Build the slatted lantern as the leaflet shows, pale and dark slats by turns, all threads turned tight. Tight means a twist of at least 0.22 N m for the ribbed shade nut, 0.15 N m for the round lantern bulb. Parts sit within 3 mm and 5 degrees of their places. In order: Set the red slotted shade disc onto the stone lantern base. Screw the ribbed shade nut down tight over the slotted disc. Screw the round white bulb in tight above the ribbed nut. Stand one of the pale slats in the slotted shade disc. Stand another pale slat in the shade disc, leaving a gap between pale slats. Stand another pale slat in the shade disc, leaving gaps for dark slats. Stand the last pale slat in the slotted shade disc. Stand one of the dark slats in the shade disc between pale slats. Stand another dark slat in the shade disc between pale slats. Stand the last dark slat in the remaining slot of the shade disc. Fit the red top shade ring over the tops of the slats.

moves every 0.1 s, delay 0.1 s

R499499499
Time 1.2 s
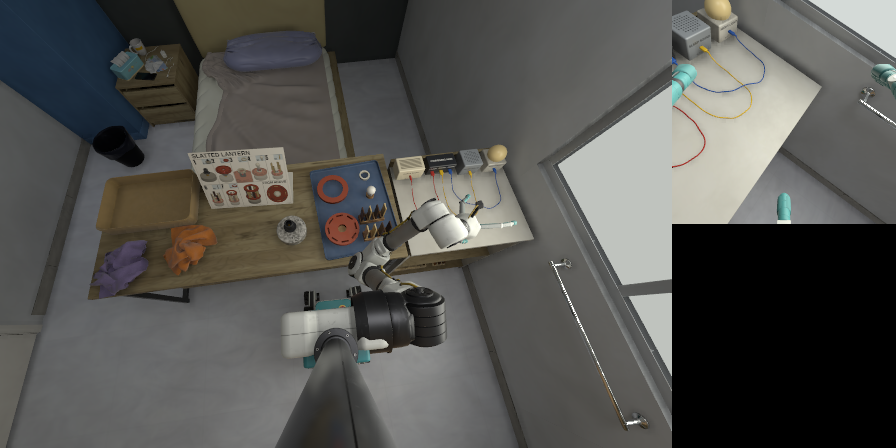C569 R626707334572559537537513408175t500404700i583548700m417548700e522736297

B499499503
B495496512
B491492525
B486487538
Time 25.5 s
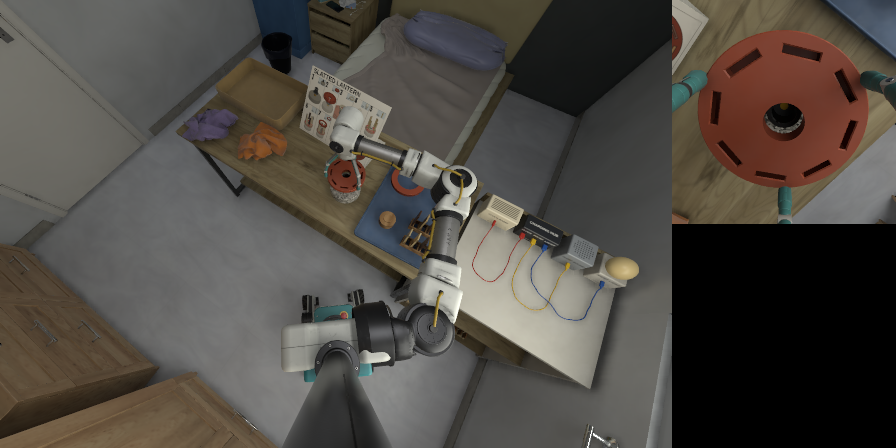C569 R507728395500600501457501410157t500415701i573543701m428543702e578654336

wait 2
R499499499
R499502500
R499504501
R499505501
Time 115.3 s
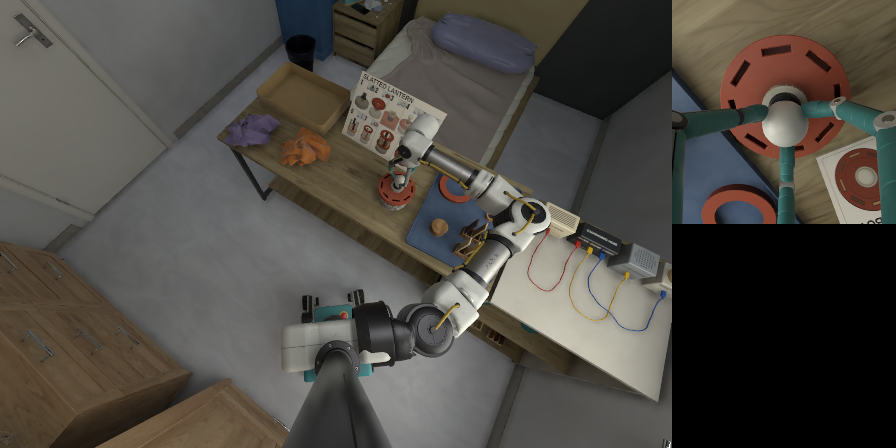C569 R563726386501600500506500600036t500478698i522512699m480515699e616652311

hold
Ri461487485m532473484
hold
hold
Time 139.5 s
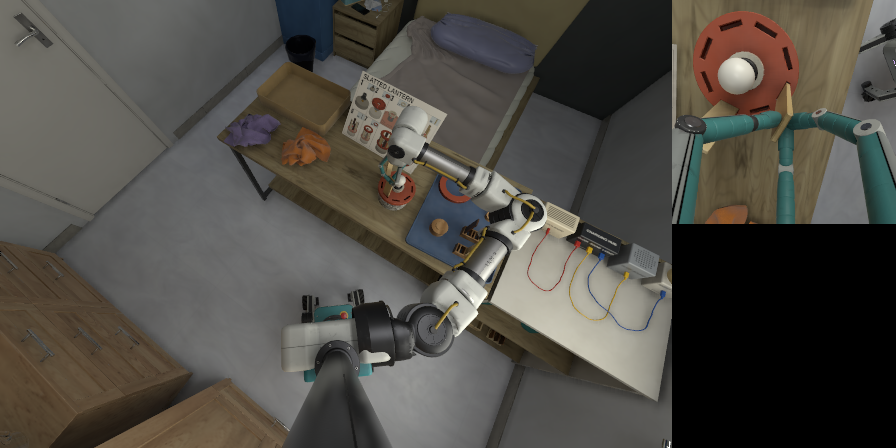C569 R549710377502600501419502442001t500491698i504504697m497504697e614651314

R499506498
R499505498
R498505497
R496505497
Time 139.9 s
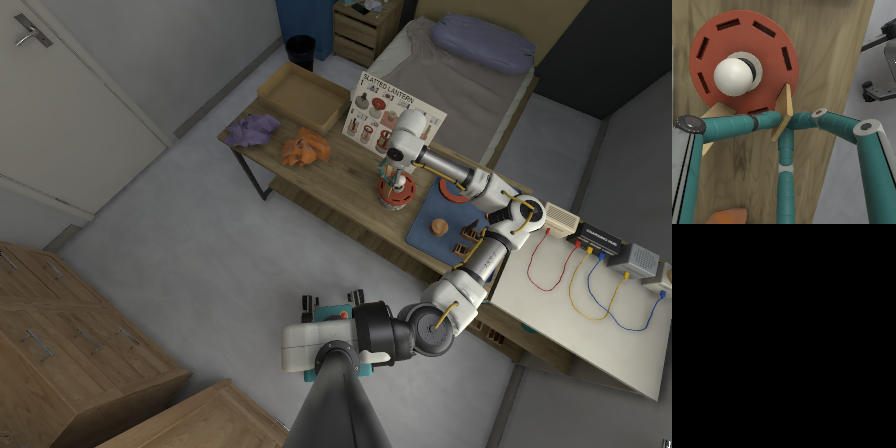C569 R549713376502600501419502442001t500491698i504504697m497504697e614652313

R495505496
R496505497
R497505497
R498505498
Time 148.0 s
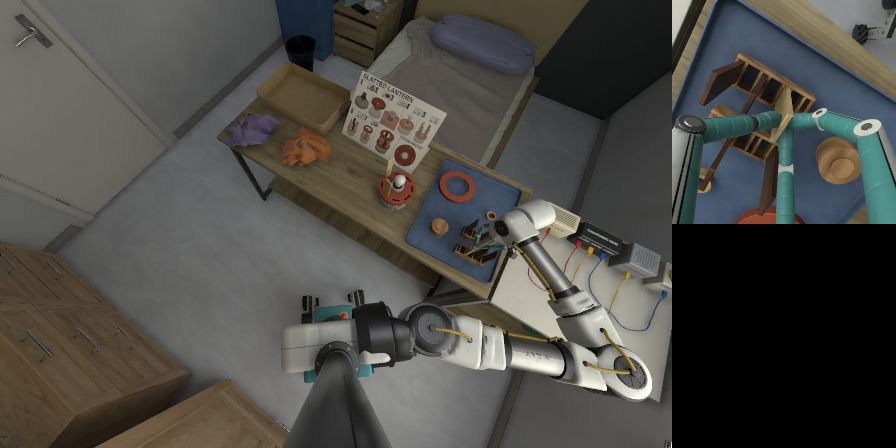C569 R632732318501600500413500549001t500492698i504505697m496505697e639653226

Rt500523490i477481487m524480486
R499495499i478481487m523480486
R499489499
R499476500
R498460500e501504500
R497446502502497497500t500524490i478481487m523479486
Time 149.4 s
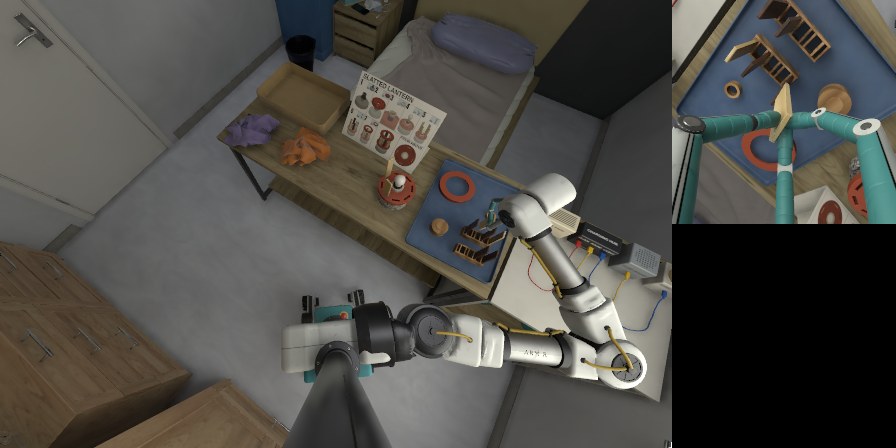C569 R627695332519596520404514526000t500491698i504504697m496503697e640653234

R465484559504480495500i481481488m520479487
R462491559501480497500
R460497558500480498500t500523490i482482489m518479488
R457501558499480498500e491497559
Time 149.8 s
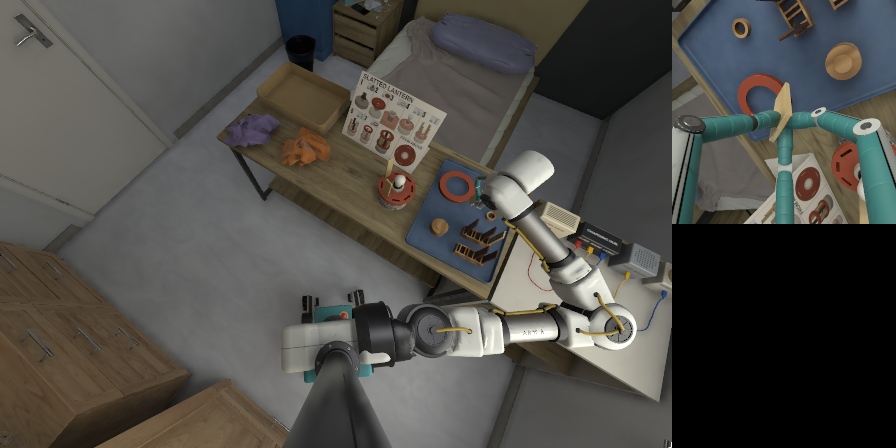C569 R615689354520593530402521502000t500491698i504503697m496503698e640651259

R456504556499479498500e489497556
R455505554496479499500t500525490i481481489m520478487e485495558
R456505551492480501500t500526489i480481488m520478486e480494561
R458505548488481503500
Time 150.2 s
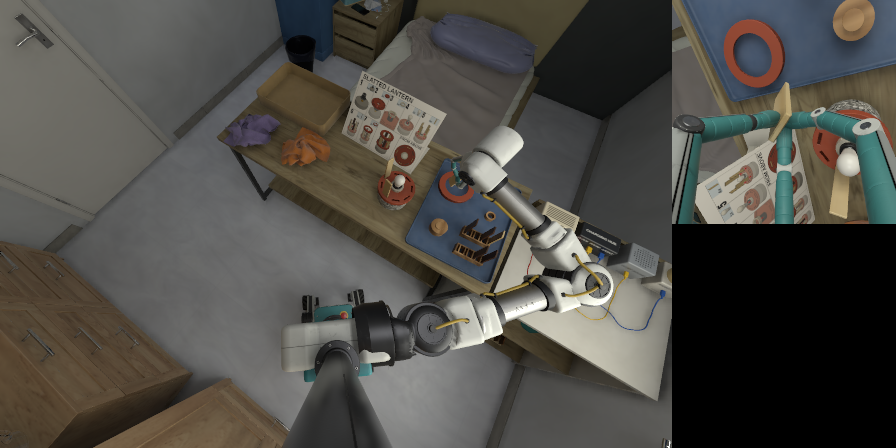C569 R600691374514594531405521478000t500490698i504503697m496503698e635651280

R460505545485482504500i481481489m520478487
R461507542484482504500
R462511539483482504500i482481489m519478487
R465520535484484504500
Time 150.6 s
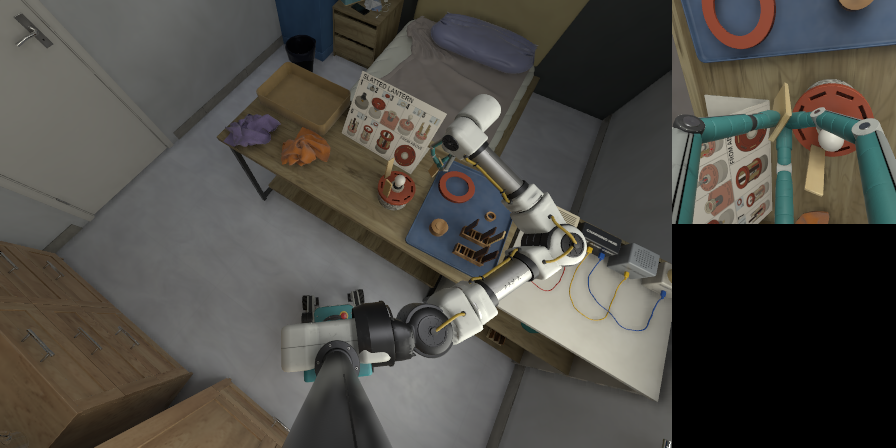C569 R588693386506598518410513458000t500490698i504503697m496503698e627649296

R469530530486487503500t500525490i484482490m517478488
R477534521491491502500
R486530511495495501500
R494520503t500524490i486482491m516479489
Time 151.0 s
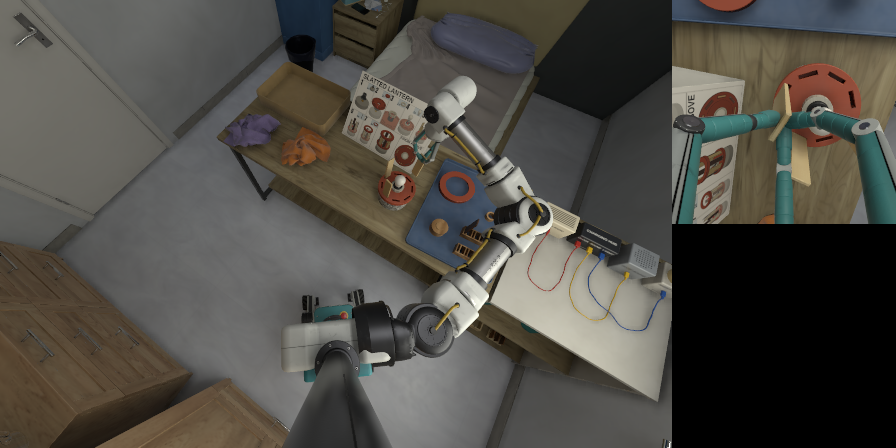C569 R577704396500600500419500442000t500490698i504503697m496502698e613651313

Rm515479489
R499503499i487482491
R499500499501500500500
hold
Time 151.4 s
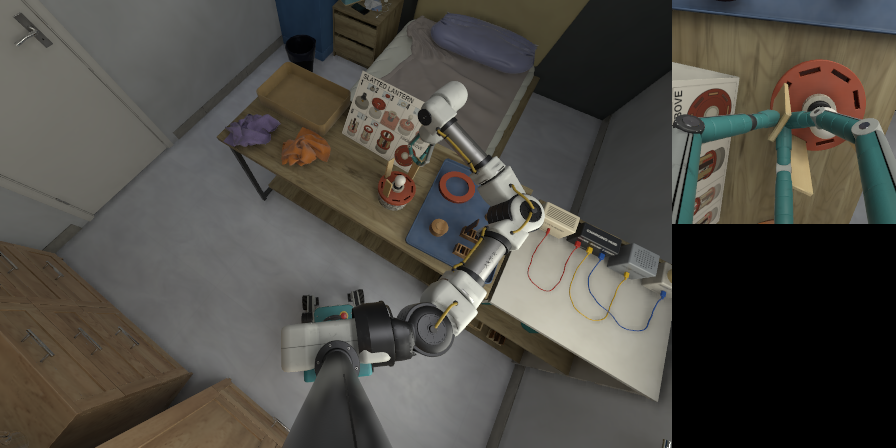C569 R577708397500600499419499441001t500489698i504502697m496502698e613652314

hold
Rt500526489m515478489
R497500497
R496501496
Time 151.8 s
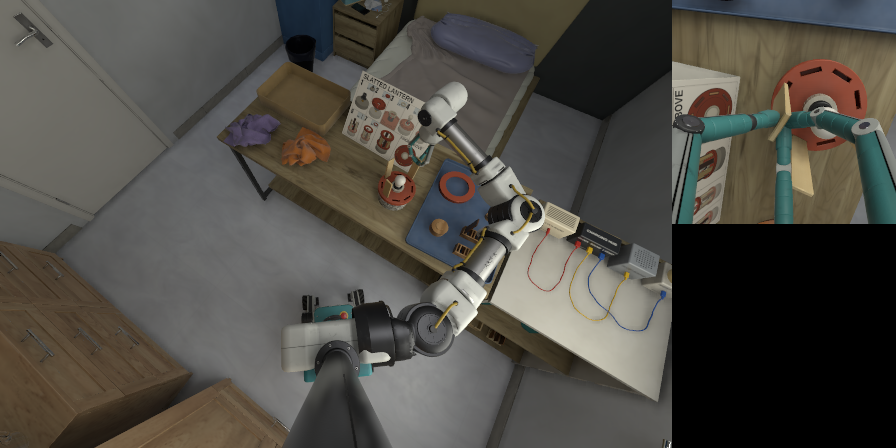C569 R576708397500600500419500441001t500489698i504502697m496502698e613652314

R495503494500499499500
R496503494
R496504496
R498505497
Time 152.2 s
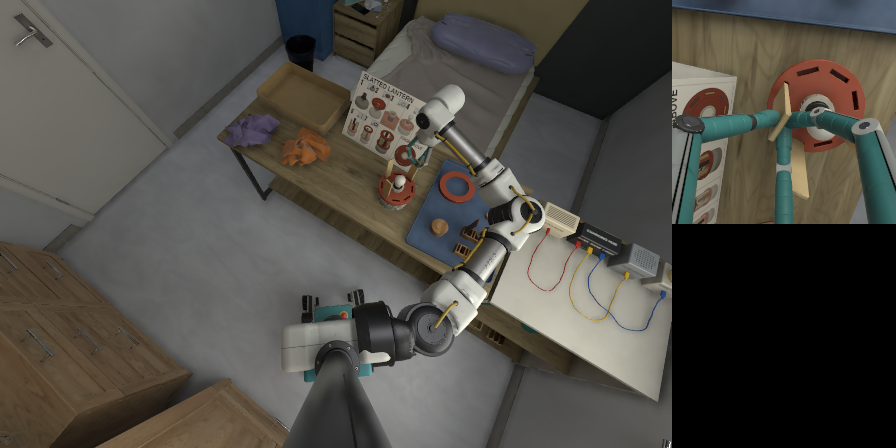C569 R575709395500600500420500440001t500489698i504502697m496502698e614653313

R498506498i488481491m514478489
R499506499
R500506499
R501505500
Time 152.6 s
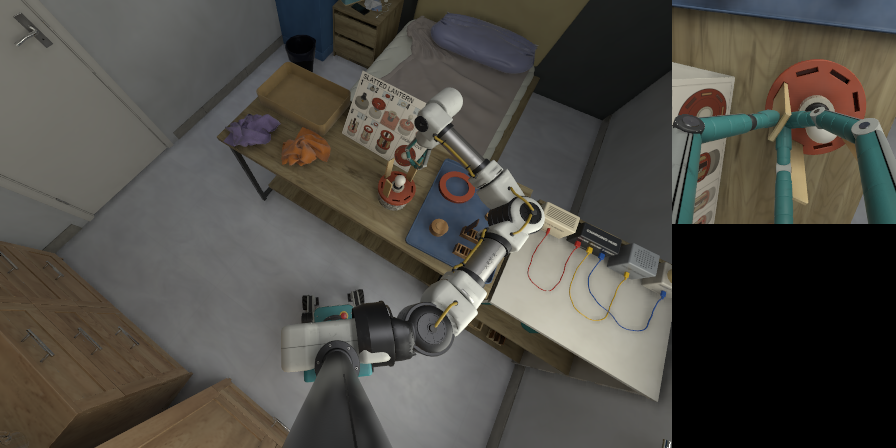C569 R575712395500600500420500440001t500489698i504502697m496502698e614653313

R502505501
R503504502
R503504501
R501505500
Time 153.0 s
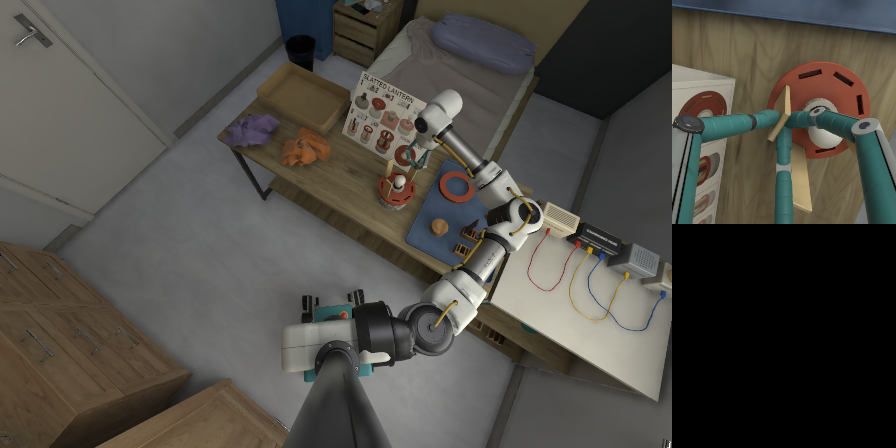C569 R576714396500600500420500440001t500489698i504502697m496502698e614654313

R500505499
Rt500527488i488480491
R499498499
hold
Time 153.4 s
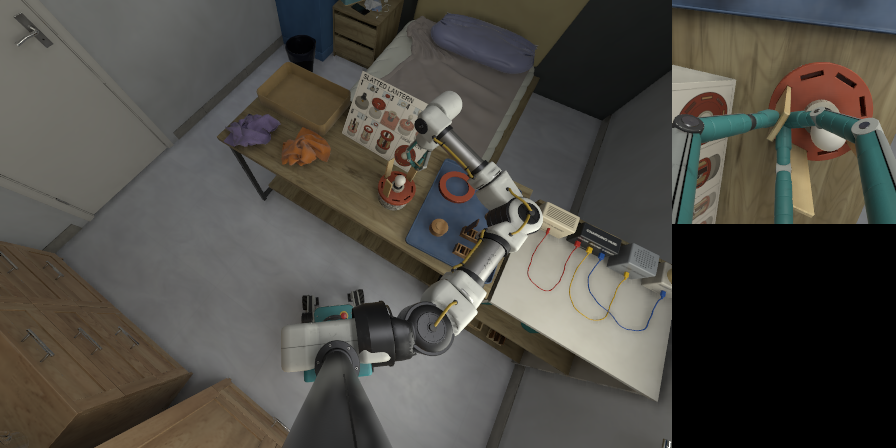C569 R577715397500600500420500440001t500489698i504502697m496502697e614655313

hold
hold
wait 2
Rt500522491i491484493m513487492
Rt500507498i497495498m504494498
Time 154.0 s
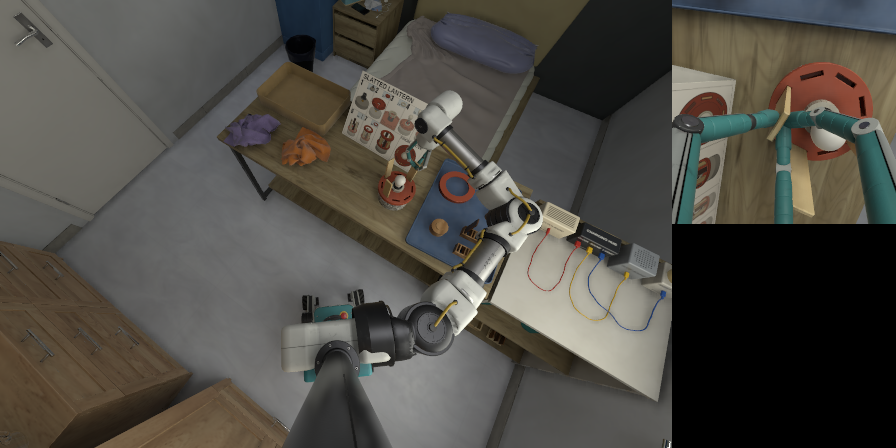C569 R577715396500600500420500440001t500489698i505502697m496502697e614655313

Rt500499500i501500500m499500500
R499499499t500499500i501500500m499500500
Rt500499500i501501500m498501500
Rt500499500i502501500m498501500
Rt500497500i503502500m496502500
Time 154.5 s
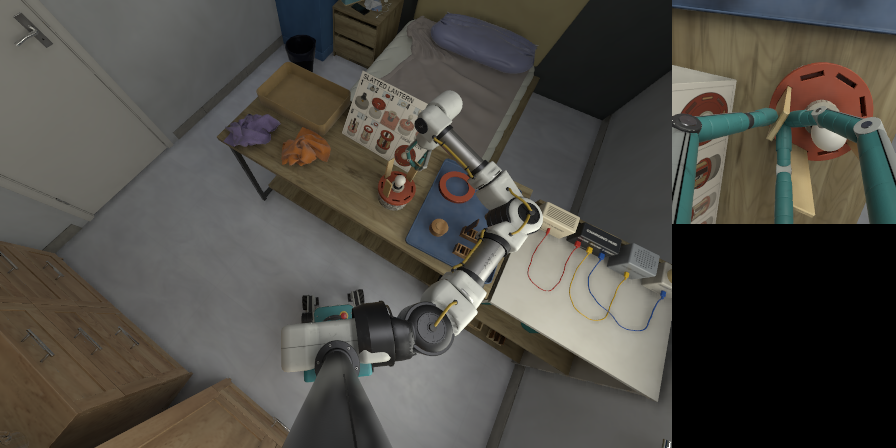C569 R577715396500600500420500440006t500486699i506503698m494503698e614655313

Rt500497499i503501500m497501500
Ri505502500m495503500
Rt500500501i505503501m495503501
Rm496503501
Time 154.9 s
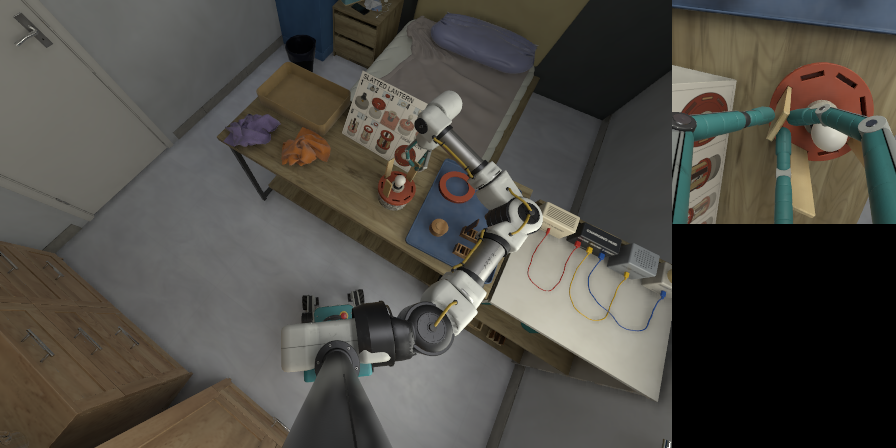C569 R577715396500600500420500440016t500483698i511506698m489506698e614655313

Rt500500501i503502501
Rm499501501
Ri501501501m499501501
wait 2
R499492499
R499483498t500499500i501501500m499501500
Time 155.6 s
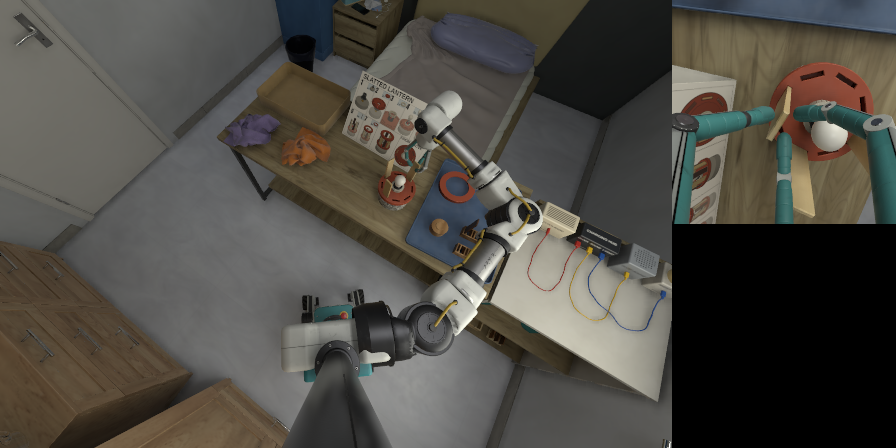C569 R577715396500600500420500440022t500483700i515508700m485509700e614655313

R500466498501500500500
R503454494503501500500m499500500
R515457484508505498500
R528470471513510497500
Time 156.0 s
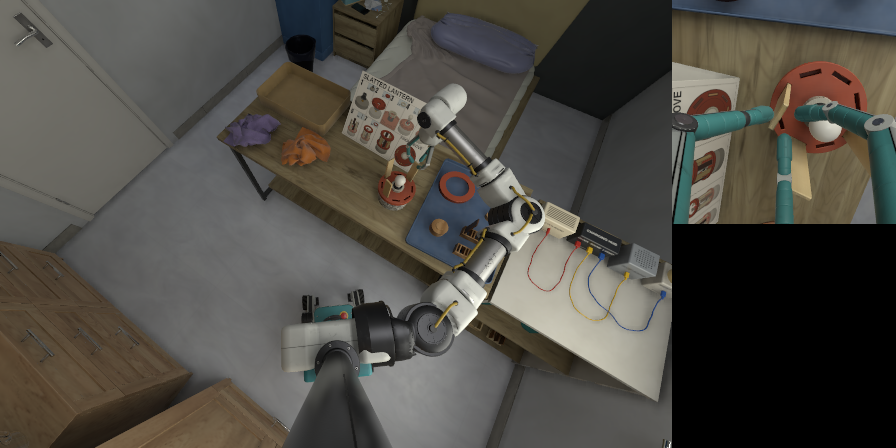C569 R577704396500600502420501441024t500482700i516509700m484509700e616651311

R537487463517513496500
R539498461518515496500
R537506462518516496500
R536508463518517496500
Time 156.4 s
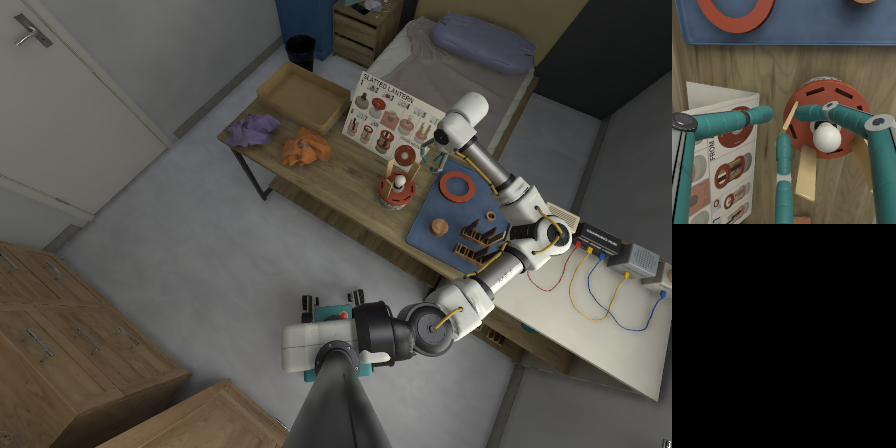C569 R588700388506598518413514452024t500482700i516509700m484509700e627652297

R537509461518517496500
R541509459516518497500
R545511457511520499500
R550512455506521501500
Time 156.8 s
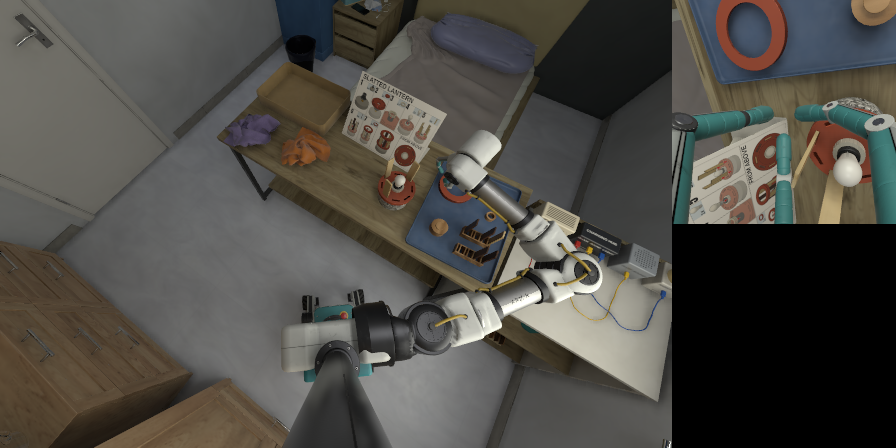C569 R603703375516591537406526478024t500482700i516509700m484509700e639653268

R552512455503522502500
R554511454502523503500e507496440
R553511454501523504500
R553510455499523505500
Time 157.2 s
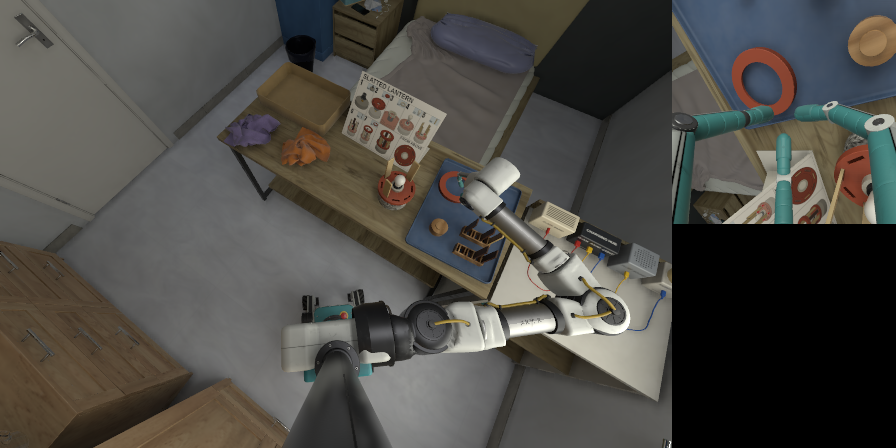C569 R621707361523590536403524503024t500482700i516509700m484509700e641652249

R550510459495521508500
R546508463491519510500
R543507467489518513500
R541507470487517514500
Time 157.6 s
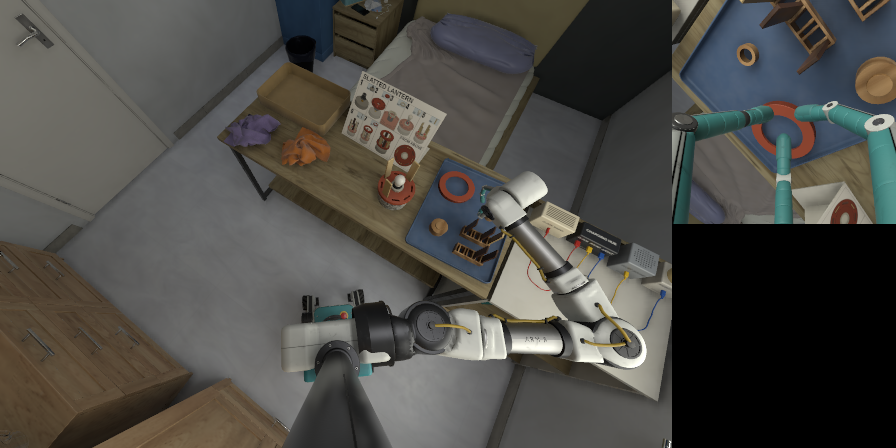C569 R638711347522594525405516525024t500482700i516509700m484509700e641651239

R540508470487516515500
R540511471487516515500
R538517471489514514500e500502501
R535523473491511511500e501504504
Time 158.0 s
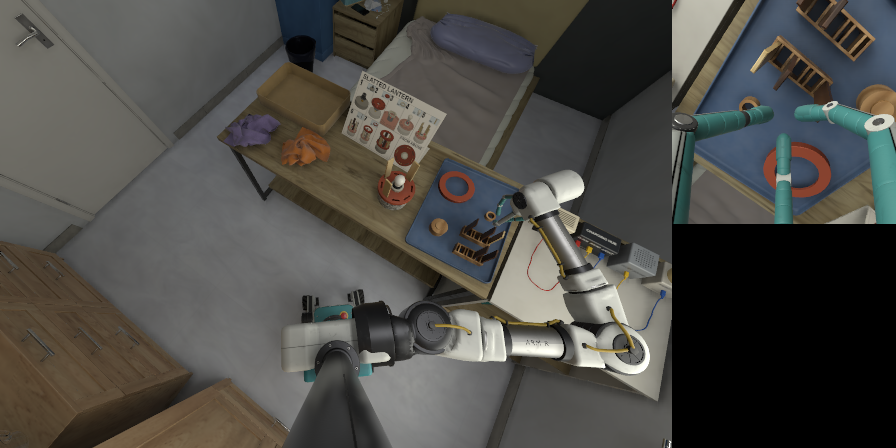C569 R651715336508599508409504542024t500482700i516509700m484509700e641650239

R524525480494507508500
R513522488
R504514495
hold
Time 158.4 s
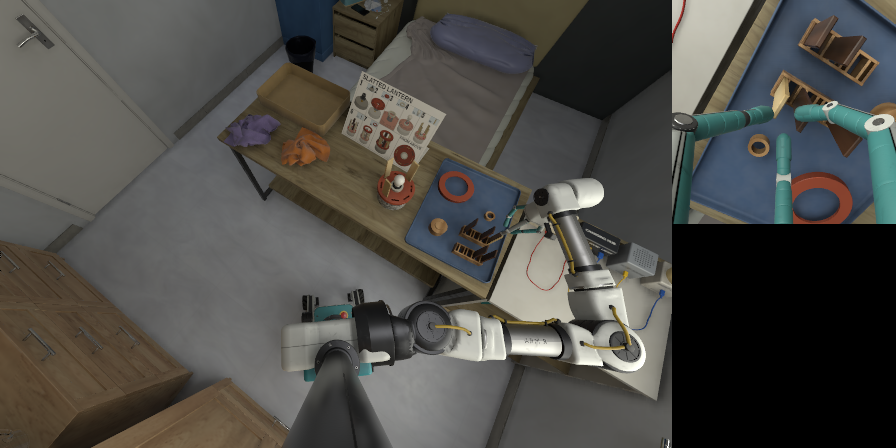C569 R658723331499600501413499549024t500482700i516509700m484509700e640652239

hold
hold
R498503498i499499500m501500500
R498508498t500501500
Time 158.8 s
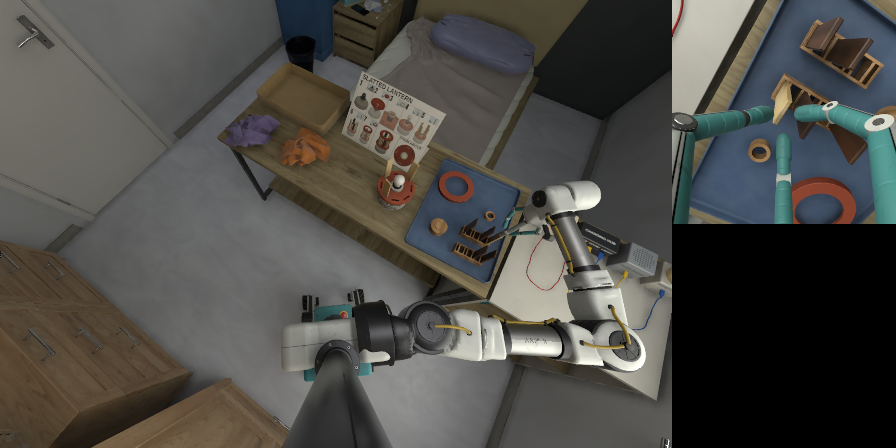C569 R658725331500600501413499549024t500482700i516509700m484509700e640652239

R498515498t500505499i494496498m507496498
R498518498t500502500i499499500m501499500
R499517499
R499513499m498501501
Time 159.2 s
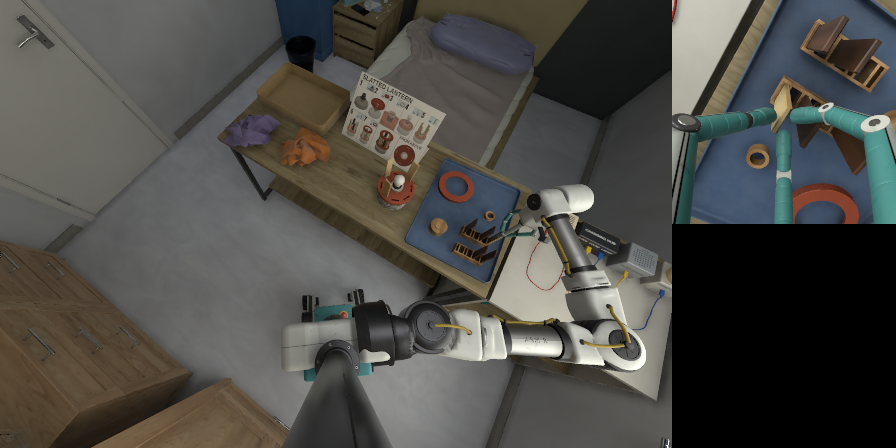C569 R658730330500600501413499549017t500485699i513507699m488507699e640652239

R499507499
hold
hold
Rt500503500i497499500m503498500
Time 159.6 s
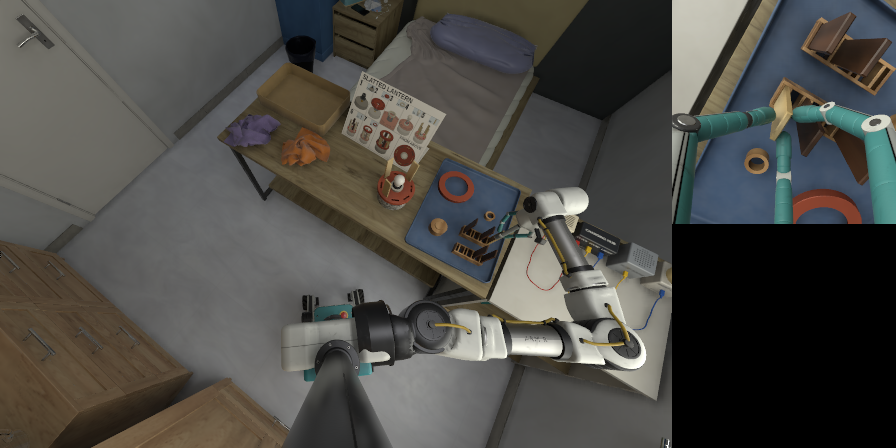C569 R658733330500600501413499549019t500484700i514508700m486508700e640652239

Rt500505500i495498500m505497500
Rt500505500m505497500
Rt500503499i497498499m504498499
Rt500514494i484490492m517490492
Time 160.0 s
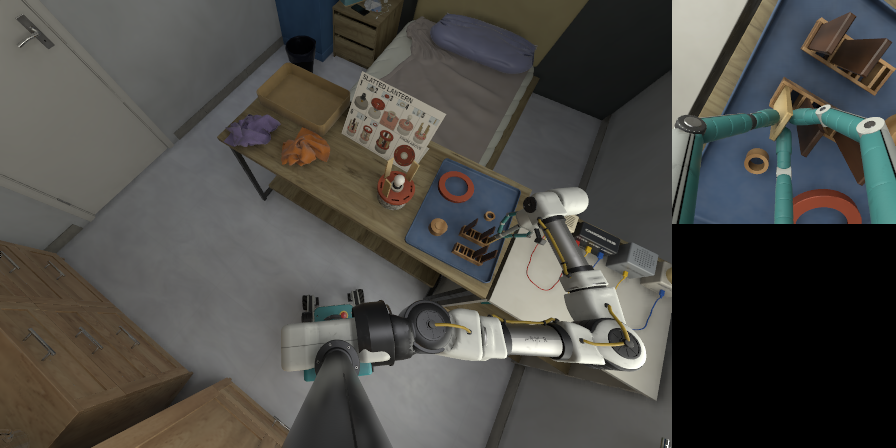C569 R658733330500600501413499549009t500489700i509506699m491505700e640652239

Rt500523490i472483485m528483485
Rt500524489i475483486m525482485
Rt500524490
Rm524482486
Rt500524489i476482486m525480485
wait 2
R499493499
R499484499t500526489i475480486m525478484
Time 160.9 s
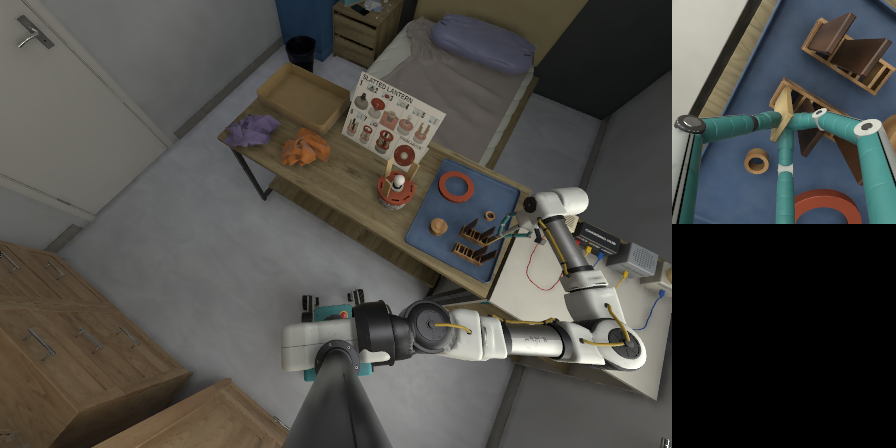C569 R658733330500600501413499549001t500491698i504504697m496504697e640652239

R499469499
R498455499501501498500
R495443500504502494500
R491436502507503490500t500524490i478480487m524478485e499502491
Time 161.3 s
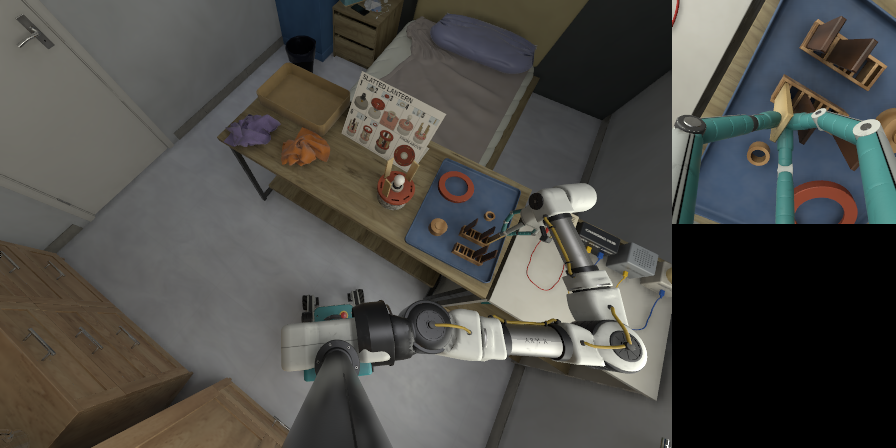C569 R658724330501600501413500549000t500491698i504504697m496504698e640651237

R485434505511505487500
R480436510513506485500t500524490i479481487m522479486
R473442515515507485500
R466449521516507486500t500523490i480482488m521479487
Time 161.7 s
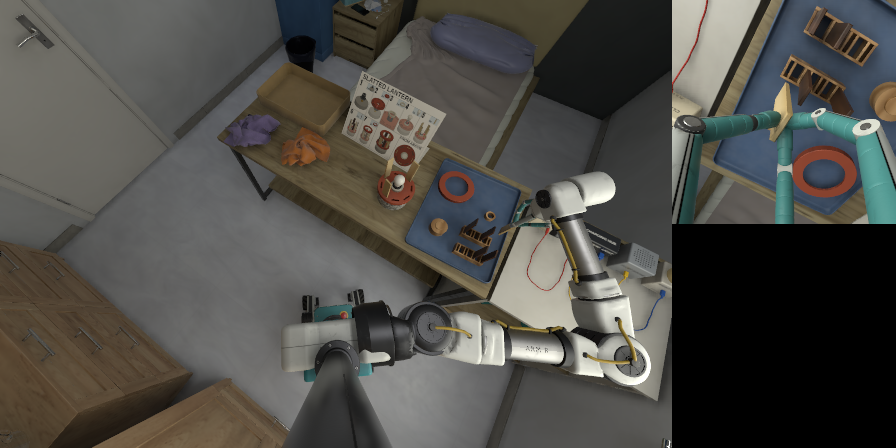C569 R655705332513598511416505553000t500491698i504504697m496503698e640651233

R457459527516507490500
R451469532514506495500
R446480535511506500500
R444490537509505504500t500525489i480481488m521478486
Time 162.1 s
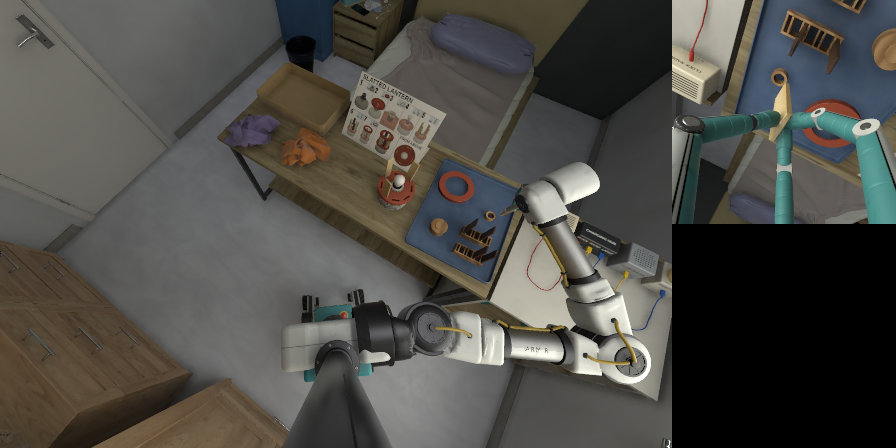C569 R642689343528592528422505562000t500490698i504503697m496503698e641651240

R442498536507505506500
R441504534506505507500
R440508532505505508500
R440511530504505509500t500527488i480481487m522478485
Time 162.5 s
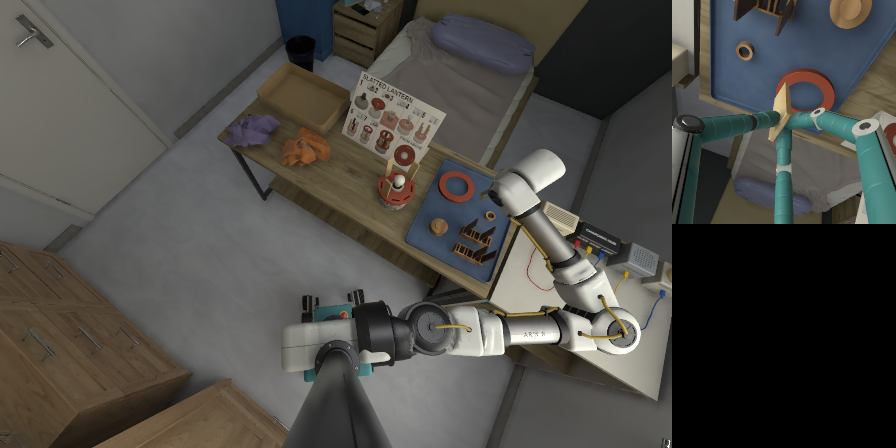C569 R623688356524591534426495567000t500490698i504503697m496503697e641651254

R440512529499506511500
R440512527494506512500
R439511527488506513500
R438512526484506514500e479502568
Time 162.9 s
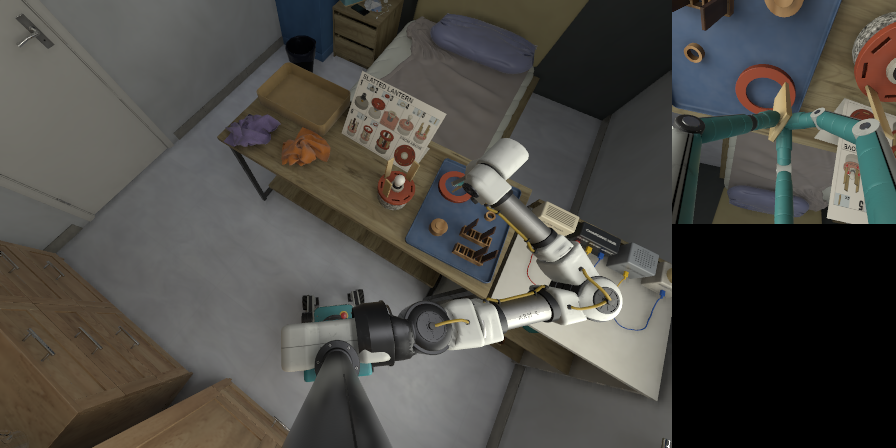C569 R603693365515594530431488572000t500490698i504503697m496503697e638652273

R438513524482507513500i480480487m521477485e474500568
R440516521481507511500e470499565
R446522517483505507500
R454528513487504505500
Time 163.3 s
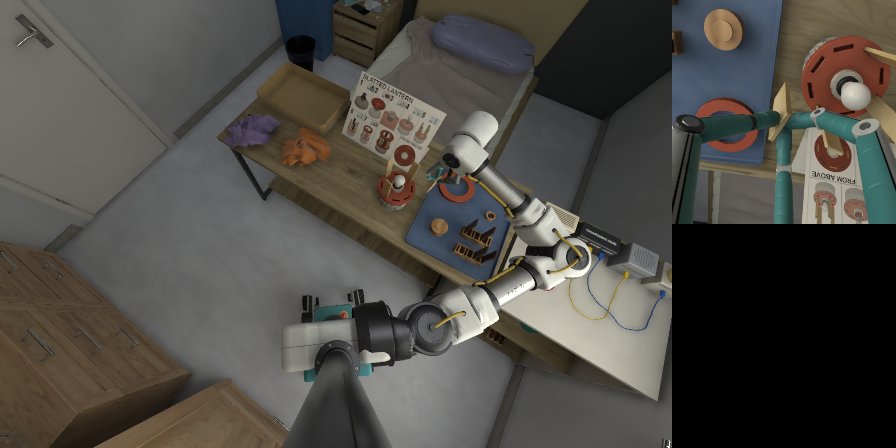C569 R582698372503600509439495579000t500490698i504503697m496502697e628652295

R470528507492502503500t500528488i481480488m521476486
R484524502
R495513499
R499506498i482480489m520476486
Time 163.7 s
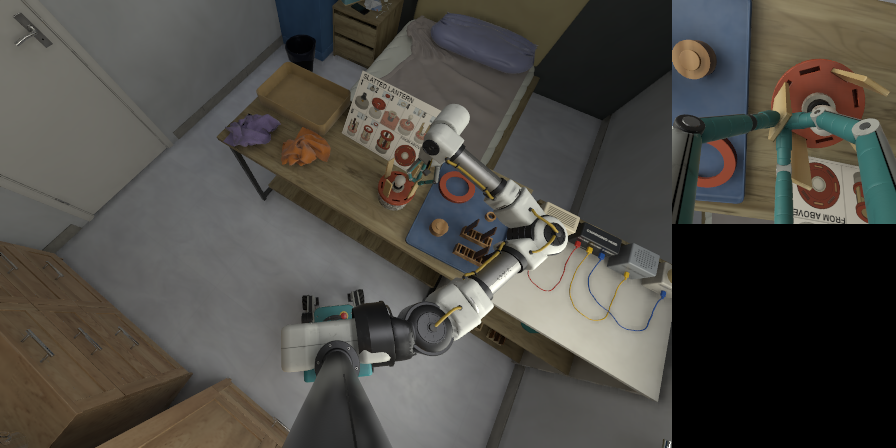C569 R573707373500600499441501581000t500490698i504503697m496502698e625654300

Rt500527488i483480489m519476486
Ri484481490m518477487
hold
hold
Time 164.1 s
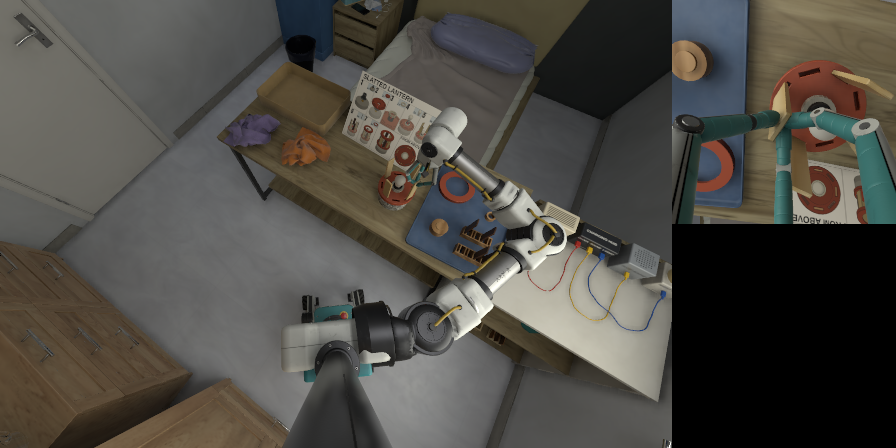C569 R573708373500600500441500581000t500490698i504503697m496502698e625655300

R498499499
R497501501501498500500
R496503502501497500500
R496504502501496499500i485480490m517476487
R497505501
R498505500
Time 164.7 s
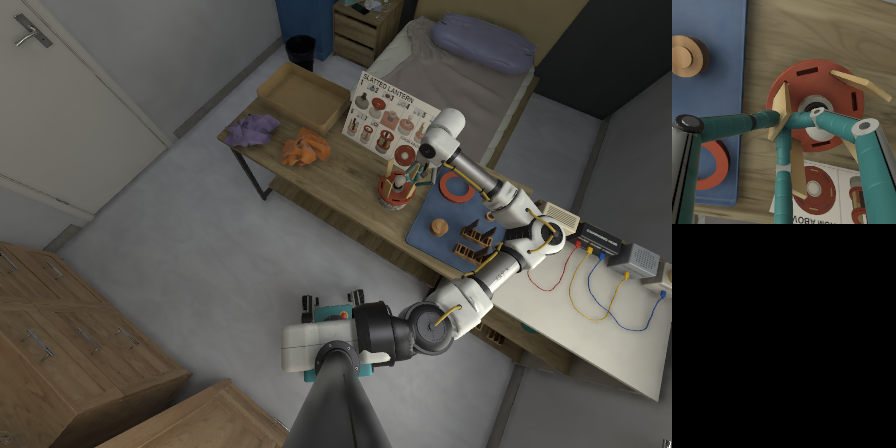C569 R572709374500600500438500579000t500489698i504502697m496502698e624655301

R499506499500500500500
R499506498
R500506497
R501505496
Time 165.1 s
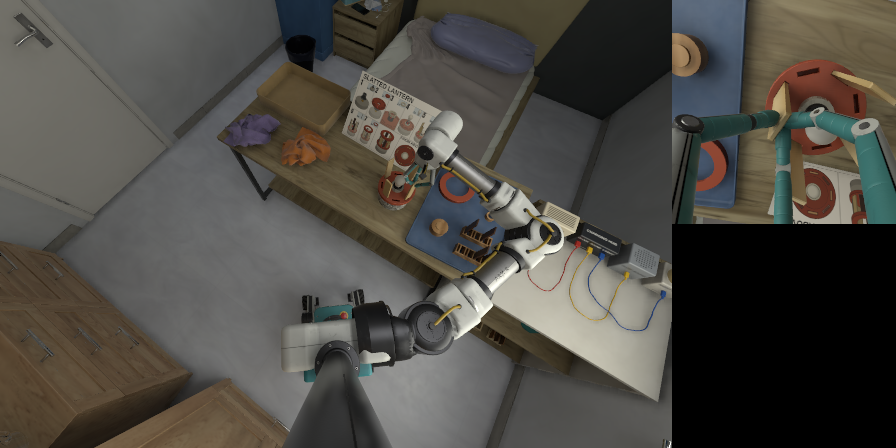C569 R572712374500600500438500578000t500489698i504502697m496502698e624656301

R502504496
R502504495
R501505496t500529487i486480490m517476487
R500506497
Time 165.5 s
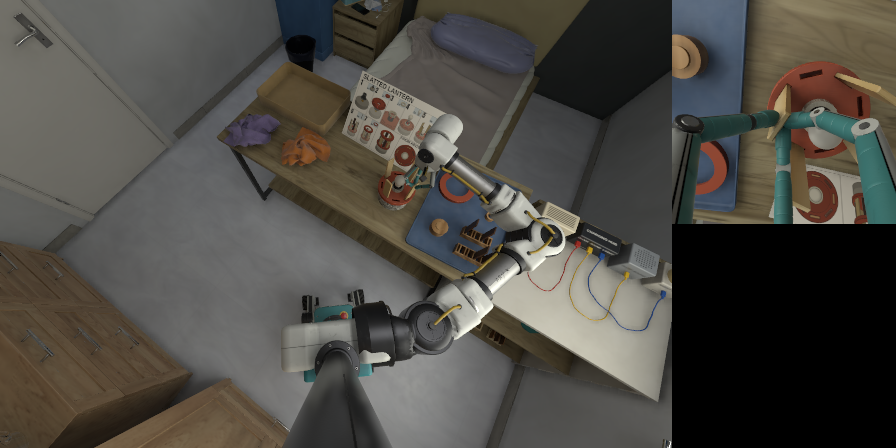C569 R573714373500600501438499578001t500489698i504502697m496502698e625657299

hold
R499499499t500530487i486479490
hold
R499498499
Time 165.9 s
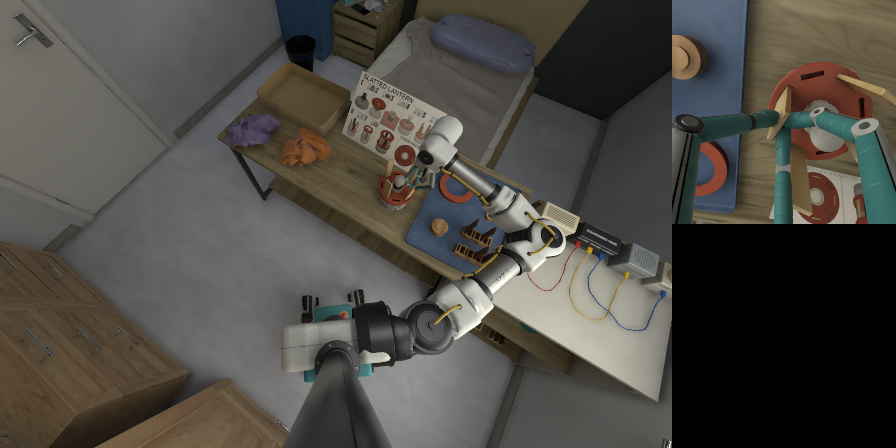C569 R573714373500600501438499578001t500489698i504502697m496502697e625657299

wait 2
Ri486478490
Rt500527488i485485491m519483489
Rt500513495i494491496m507490495
Rt500499500i500499500m500499500
Rt500499500i501500500m499500500
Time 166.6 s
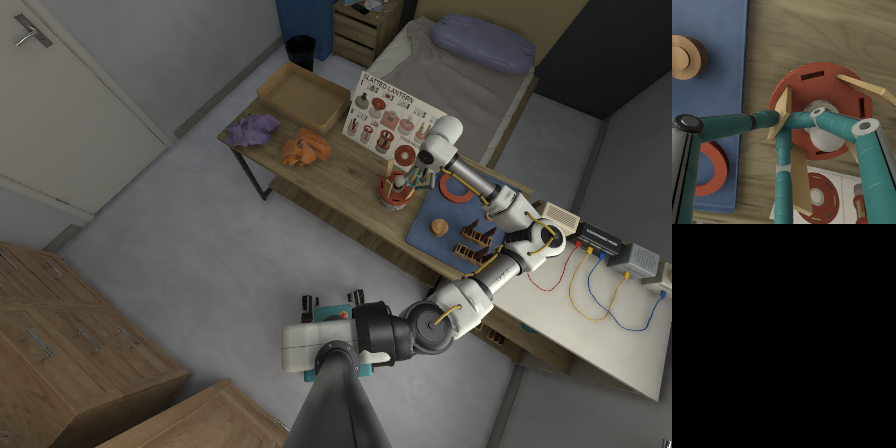C569 R573714373500600501438500578002t500489698i504503697m495502698e625657299

Rt500499500i501501500m499501500
Rt500499500i502501500m498501500
Rt500497500i503501500m497501500
Rt500497500i503501500m497501500
Ri504502500m496502500
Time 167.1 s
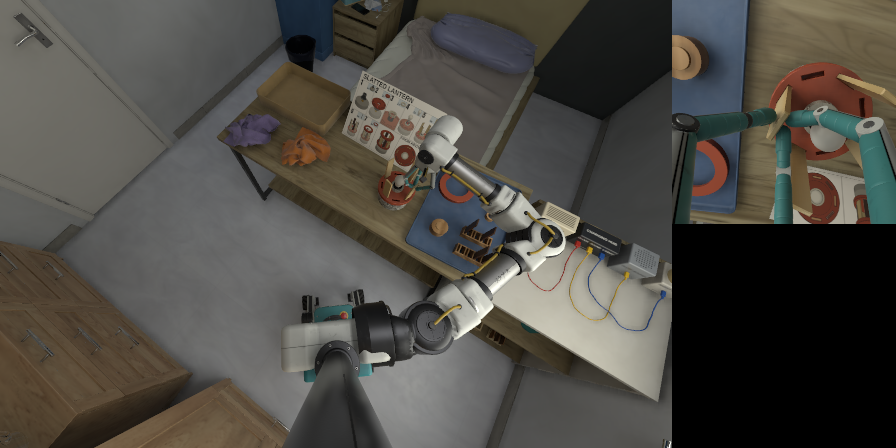C569 R573714373500600500438500578010t500484699i508504698m492504698e625657299

Ri505503501m495503501
Ri505503501m495503501
Rt500500501
Ri502501501m498502501
